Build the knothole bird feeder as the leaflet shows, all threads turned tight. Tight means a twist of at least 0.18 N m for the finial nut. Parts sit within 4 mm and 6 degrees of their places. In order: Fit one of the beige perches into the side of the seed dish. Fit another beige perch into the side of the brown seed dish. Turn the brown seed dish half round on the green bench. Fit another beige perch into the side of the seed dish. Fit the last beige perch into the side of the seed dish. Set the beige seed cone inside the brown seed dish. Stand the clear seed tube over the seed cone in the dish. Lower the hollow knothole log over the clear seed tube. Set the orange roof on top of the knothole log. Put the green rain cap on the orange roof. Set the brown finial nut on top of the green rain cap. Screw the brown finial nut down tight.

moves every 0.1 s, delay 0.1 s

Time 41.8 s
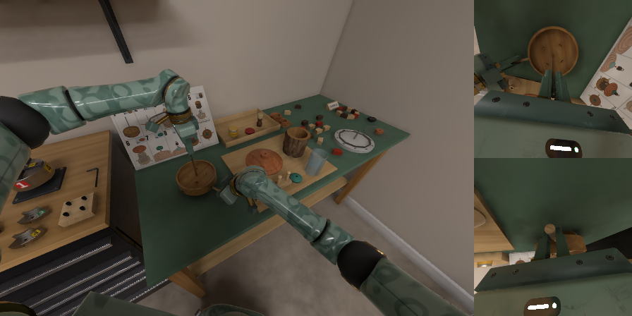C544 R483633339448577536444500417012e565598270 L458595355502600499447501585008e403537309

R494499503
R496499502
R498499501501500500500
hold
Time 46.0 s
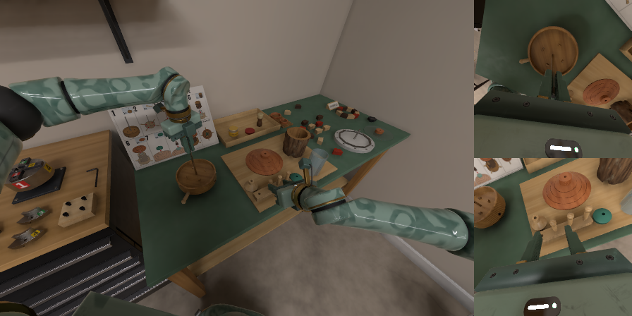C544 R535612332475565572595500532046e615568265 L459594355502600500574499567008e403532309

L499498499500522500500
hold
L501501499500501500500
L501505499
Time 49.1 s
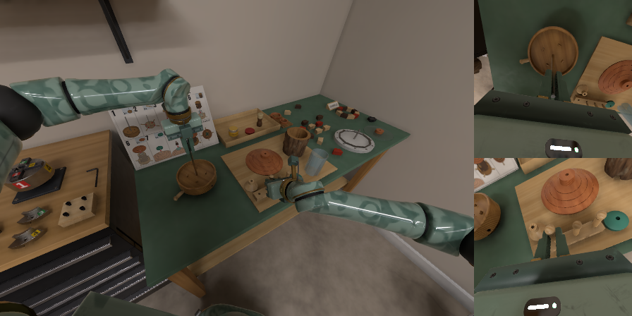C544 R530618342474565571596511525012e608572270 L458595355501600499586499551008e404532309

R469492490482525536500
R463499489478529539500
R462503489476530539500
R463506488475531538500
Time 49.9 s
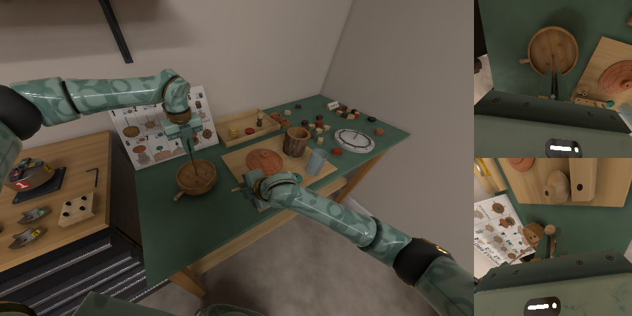C544 R503621334457572554527568432012e590591269 L458595355502600499586499551008e404532309

R466518494468535529500
R469520496468535527500
R472522498469533524500
R480520500474527518500
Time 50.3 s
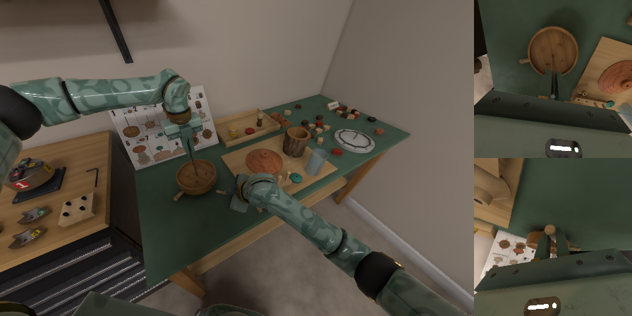C544 R489629333451576543465528411012e573601265 L458595355502600499586499551008e404532309

R488515501481520512500
R495508501490511506500
R498502500
hold
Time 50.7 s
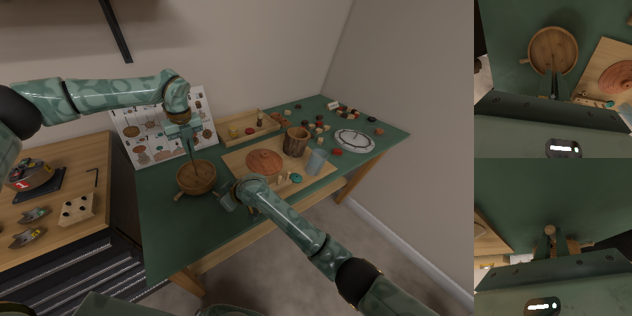C544 R484634333449577537442500419012e564604263 L458595355502600499586499551008e404532309

hold
hold
R502498504500499500500
R503496509500498501500
R503496512500497501500
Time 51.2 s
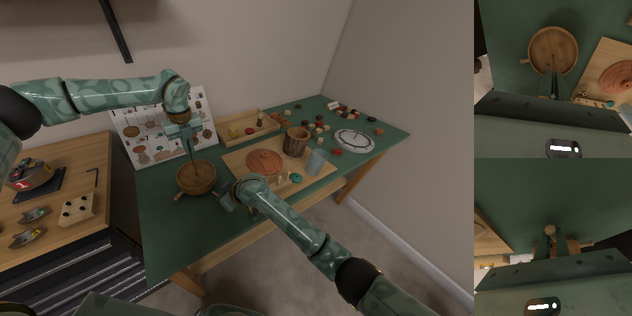C544 R485634334448577537442500418012e564603265 L458595355502600499586499551008e404532309

R502497511500496500500
R500497508
R498498507
R495499505
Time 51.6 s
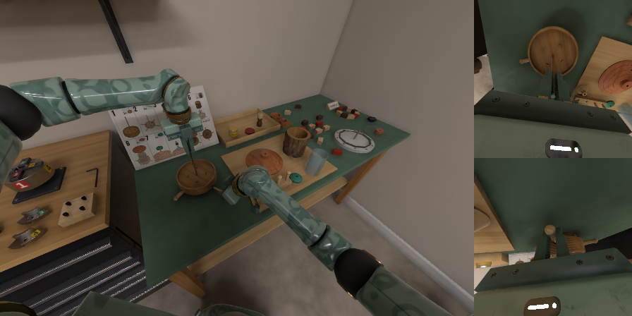C544 R485633338447577535446500416012e563600268 L458595355502600499586499551008e404532309

R494499504
R493499503
R494499503
hold
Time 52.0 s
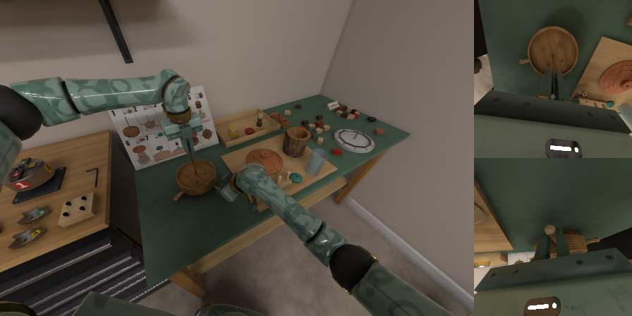C544 R483633340447577535445500416012e561599269 L458595356501600499586500551008e404532309

R495499501501499501500
hold
hold
R501499497 L500503499
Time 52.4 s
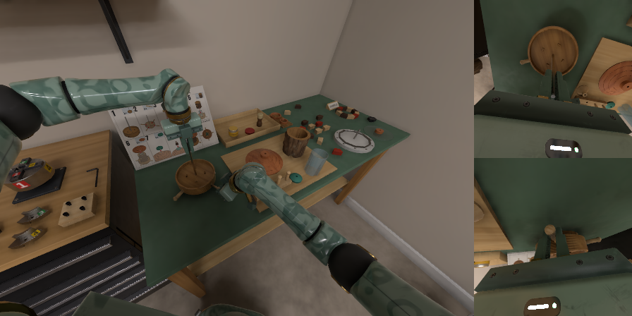C544 R483633341447577535446501416012e561599269 L458595356501600499586500551008e404532309

R505499494 L498503499
R507501495
hold
hold
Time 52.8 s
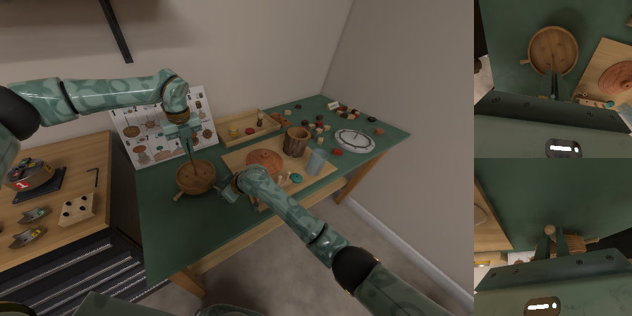C544 R485633339446577535446501416012e563600268 L458595356502600499586499551008e403532309

L499502499
hold
hold
R496500501
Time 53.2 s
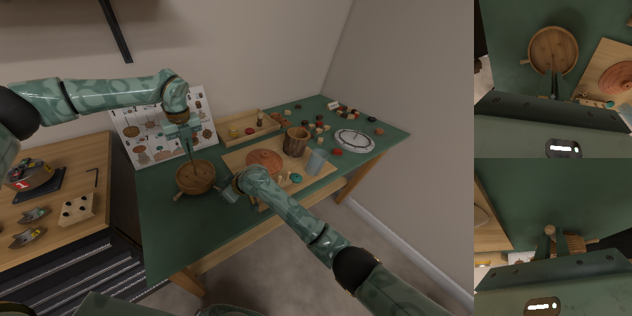C544 R485633339446577535446501416012e563600268 L458595356502600499586499551008e403532309

R492501503
R491501504
R493500504
R495499502
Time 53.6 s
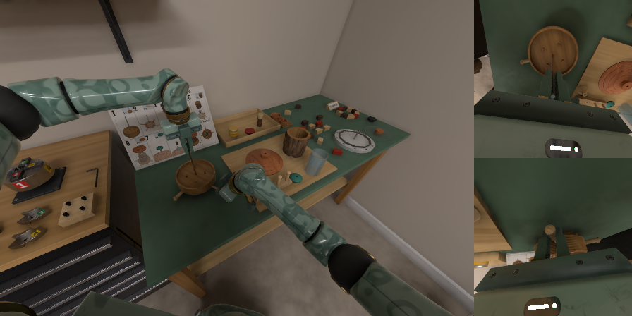C544 R482633341447577535446501416012e560599269 L457595356501600499586499551008e403532309

hold
hold
hold
R494499503
R488499506
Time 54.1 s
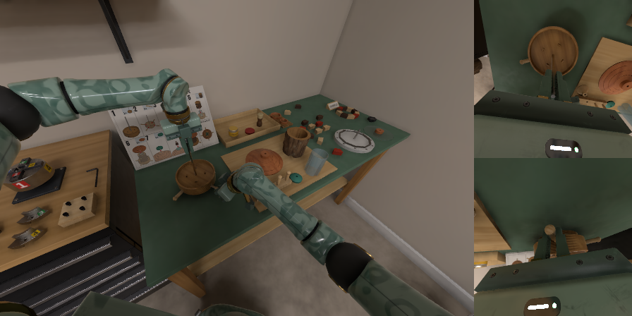C544 R481633341446577535446501416012e560599269 L458595356502600499586499551008e403532309

R486499508
R488499507
R493499504
hold
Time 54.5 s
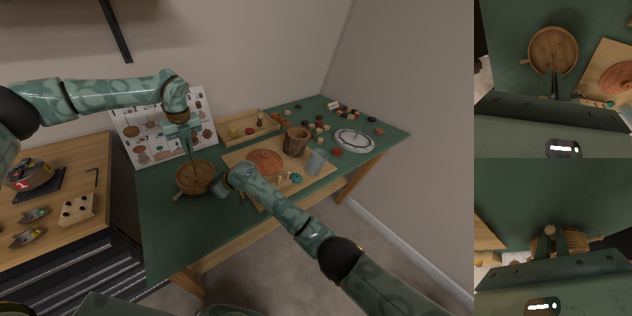C544 R476633344447577535446501416012e554596272 L457595356501600499586500551008e403532309

hold
R498499500500500500522
L501502499
hold
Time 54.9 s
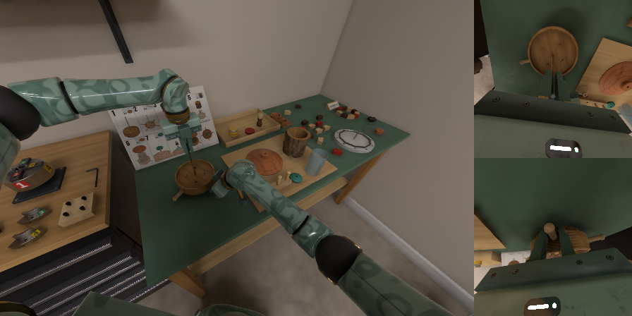C544 R476633345447577535446501416033e554596272 L457595356501600499586500551008e403532309

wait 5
R501500500
hold
hold
hold
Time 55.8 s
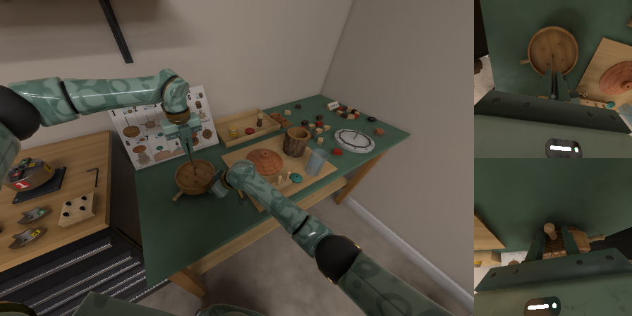C544 R476633345447577535446501416034e554596272 L457595356501600499586500551008e403532309

R504488497
R509476495501498500500
R516468494510490495500
R522466493519481489503
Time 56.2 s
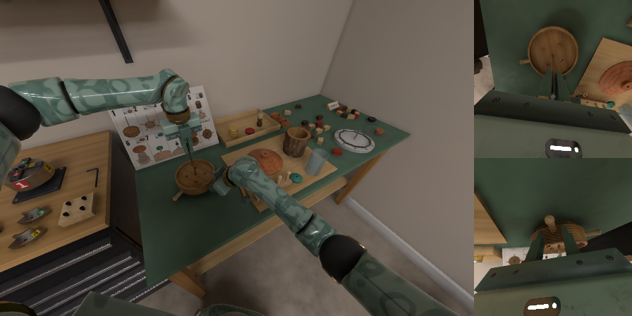C544 R478627343446577535448502415034e556596273 L457595356501600499586499551008e404532309

R532468493527473483500
R540472493532468478503
R546478493533467475500
R549482493533466473504 L500501499
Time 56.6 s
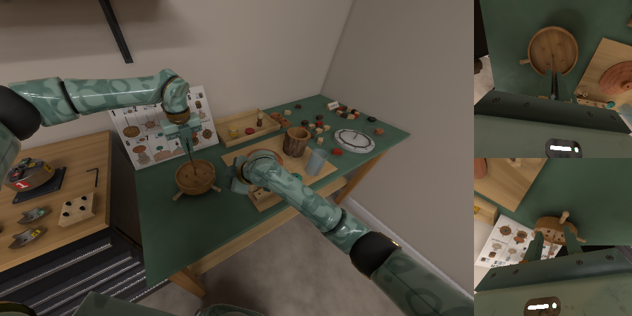C544 R495613340451574547497552415039e577592273 L457595356501600499586499551008e403532309

R551486493531467471500 L500498499
R552488493530468470500 L500494499
R552491494529468468500 L500493499
R552495494528469466500 L501494499500502500500
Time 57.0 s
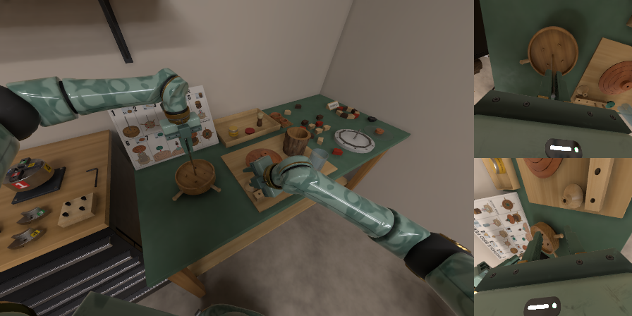C544 R513609337457571556549570449043e594586270 L457594355502600499586499551008e403532309

R552498495527470465500 L501496499500513500500
R552502497526471464503 L500497499501525500500
R549509499523472463500 L500497499501531500500
R543515501521474463500 L500497499500532501500
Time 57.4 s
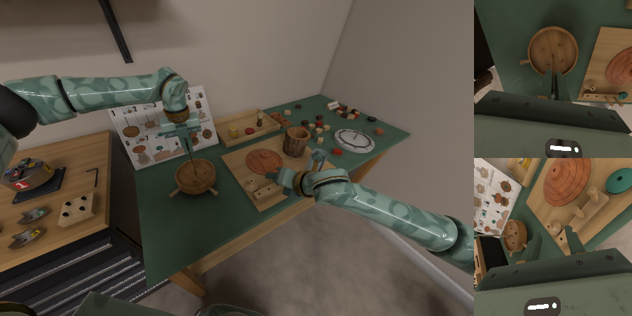C544 R537610336467566567593536509046e615575259 L457594355502600500597498523008e403531309

R529518504516480470500 L500497499500531500500
R515518505511486478500 L500497500501531500500
R505511503505493488500 L499497499501532500500
L499497499500532500500
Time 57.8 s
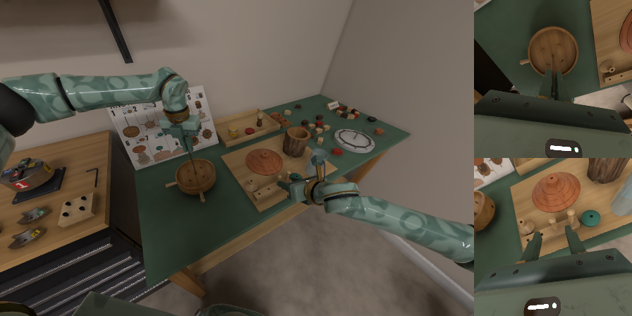C544 R545616337474564572594501534046e618573257 L458594355501600500598499478008e403529308

L500497499500532500500
R500499499500500500500 L500497499500532500500
L500497499500532500500
L500497499500531500500
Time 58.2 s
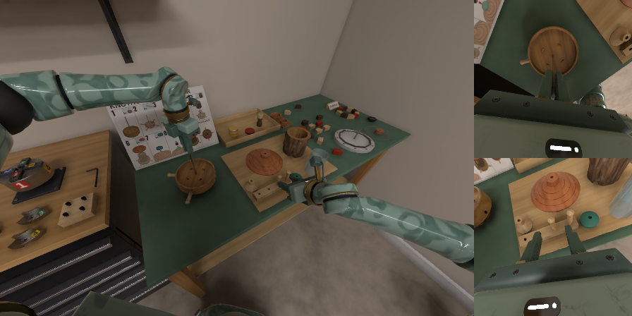C544 R545616338474565572594500534046e618573257 L457594355502600499581498441008e404528308

L500497500501531500500
L501497499501530500500
L500497499500519500500
L500498499500507500500
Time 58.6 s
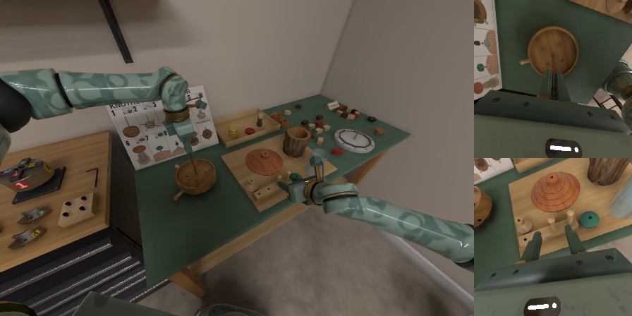C544 R545616338474565572594500534046e618573257 L458594355502600499548499412008e404527308

L500502499
L500505499
L500504499
hold
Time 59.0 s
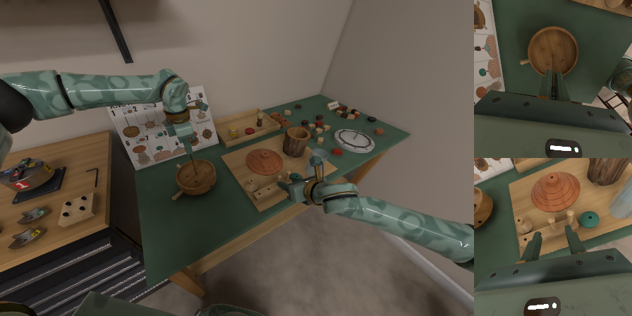C544 R545616338474565572594500534046e618573257 L458595356502600499546499411008e404528309

L499502499500501500500
R499500500
L499502498500500500500
hold
